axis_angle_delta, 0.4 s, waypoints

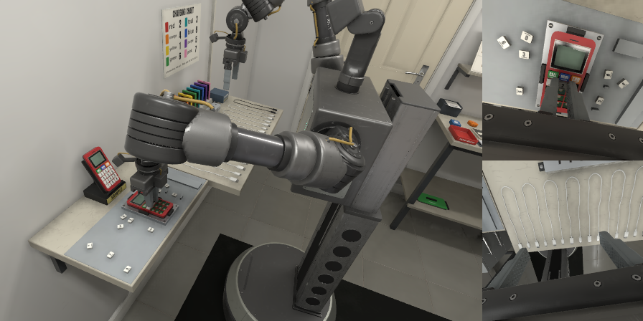R 421 -179 277, 0 0 -100, 0 -100 0, 110. L 518 267 38, 0 0 -100, -11 -99 0, 14. Base. Camera 208 790 645, 10 -80 -59, -97 -22 14

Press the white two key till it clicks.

right position: 0.0 0.0 0.0
left position: 0.0 0.0 0.0; rotation: -0.05 -0.19 0.98 0.3; gripper: 2.9
base: 0.0 0.0 0.0
